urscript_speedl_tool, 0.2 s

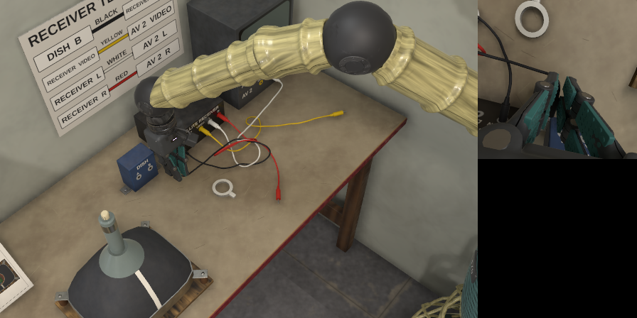R -187 1050 849, 9 99 -7, -68 1 -73, 10. Base. Camera 1119, -2 77 64, 100 3 0

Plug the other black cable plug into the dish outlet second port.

speedl(in_tool([-0.023, 0.076, 0.025, 0.00, 0.00, 0.00]), a=5)
rq_move(255)
set_base([0.000, 0.000, 0.00])
